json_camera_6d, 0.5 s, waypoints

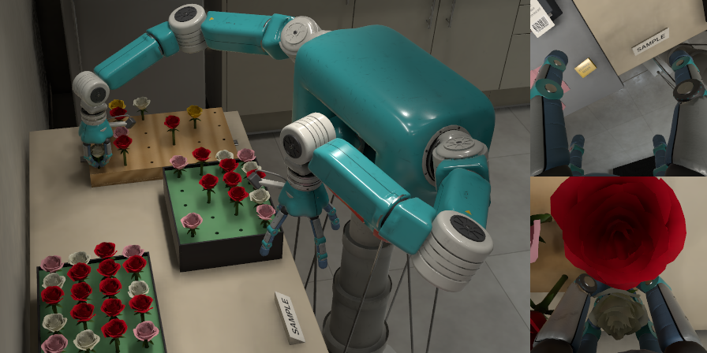R -426 -41 2064, -4 80 60, -54 49 -68, 5, tips 0 -8 124, 10 0 124, 0 10 124, -10 0 124. L 63 107 1431, -3 79 61, -49 -54 68, 126, tips 0 73 123, 73 0 123, 0 -73 123, -73 0 123. Base. Camera 1259, 3 -79 -61
{"right": {"position": [-0.426, -0.041, 2.064], "rotation": [0.841, 0.352, -0.411, -0.540, 0.493, -0.682], "gripper": 0.005, "thumb": [0.000, -0.008, 0.124], "index": [0.010, 0.000, 0.124], "middle": [0.000, 0.010, 0.124], "ring": [-0.010, 0.000, 0.124]}, "left": {"position": [0.063, 0.107, 1.431], "rotation": [-0.874, 0.278, -0.399, -0.485, -0.544, 0.684], "gripper": 0.126, "thumb": [0.000, 0.073, 0.123], "index": [0.073, 0.000, 0.123], "middle": [0.000, -0.073, 0.123], "ring": [-0.073, 0.000, 0.123]}, "base": [0.000, 0.000, 0.000]}

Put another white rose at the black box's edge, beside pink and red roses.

{"right": {"position": [-0.421, -0.060, 2.046], "rotation": [0.841, 0.352, -0.411, -0.540, 0.494, -0.682], "gripper": 0.000, "thumb": [0.000, 0.005, 0.116], "index": [-0.010, 0.000, 0.113], "middle": [0.000, -0.009, 0.113], "ring": [0.009, 0.000, 0.112]}, "left": {"position": [0.063, 0.107, 1.431], "rotation": [-0.874, 0.277, -0.399, -0.485, -0.544, 0.684], "gripper": 0.126, "thumb": [0.000, 0.073, 0.123], "index": [0.073, 0.000, 0.123], "middle": [0.000, -0.073, 0.123], "ring": [-0.073, 0.000, 0.123]}, "base": [0.000, 0.000, 0.000]}
